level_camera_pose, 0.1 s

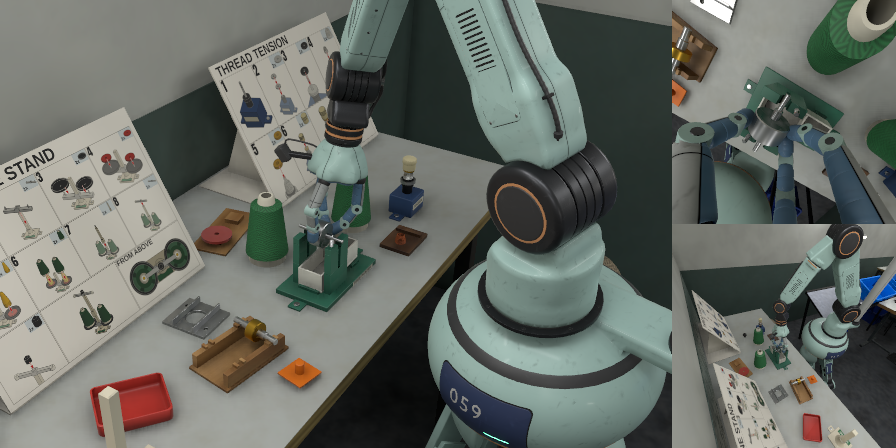R 7 699 1143, -13 99 -11, 50 16 85, 28, tips 0 -45 147, 7 8 147, -7 7 147. Base. Camera 808, 2 52 85, 100 -3 0
R502675536487599489550516585028t500500500i500500500m500500500 B500500500

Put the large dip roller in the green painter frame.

R502676536487599489550516585013t500519496i495492497m506487494
